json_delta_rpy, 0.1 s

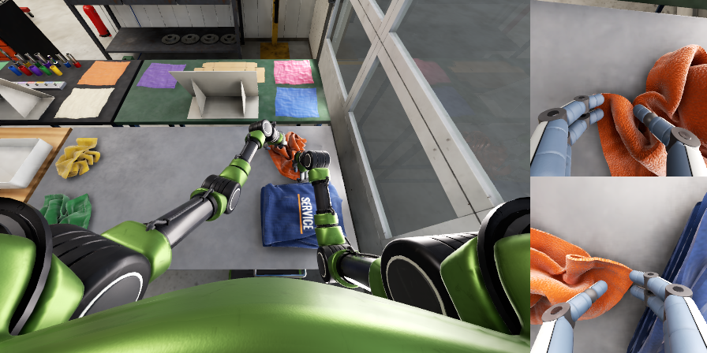R 536 -163 832, 0 0 -100, -92 -38 0, 30, tips 0 -24 146, 12 23 147, -12 23 147. L 709 -51 828, 34 1 -94, 0 -100 -1, 40, tips 0 29 145, 12 -28 146, -12 -28 147. Base. Head 0 62. Camera 99 -1 1634, 47 0 -88, 0 -100 0

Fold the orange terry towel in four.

{"right": {"position": {"x": 0.0, "y": -0.2, "z": -0.9}}, "left": {"position": {"x": -0.1, "y": 1.2, "z": -0.5}, "rotation": {"roll": 0.0, "pitch": 1.0, "yaw": -0.7}}}
